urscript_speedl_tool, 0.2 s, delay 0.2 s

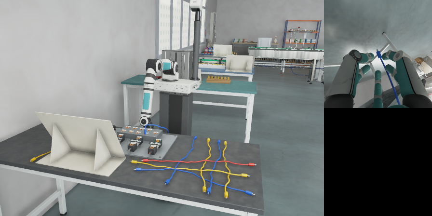R 16 853 1773, 52 78 -35, 60 -62 -50, 41, tips 0 -29 147, 27 -9 147, 17 23 147, -17 23 147, -27 -9 147. Base. Camera 1499, 0 29 96, 100 -1 0

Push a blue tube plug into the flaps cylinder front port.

speedl(in_tool([-0.002, 0.005, 0.013, 0.00, 0.00, 0.00]), a=5)
rq_move(190)
set_thumb([0.000, 0.000, 0.000])
set_index([0.000, 0.000, 0.000])
set_middle([0.000, 0.000, 0.000])
set_ring([0.000, 0.000, 0.000])
set_little([0.000, 0.000, 0.000])
set_base([0.000, 0.000, 0.00])
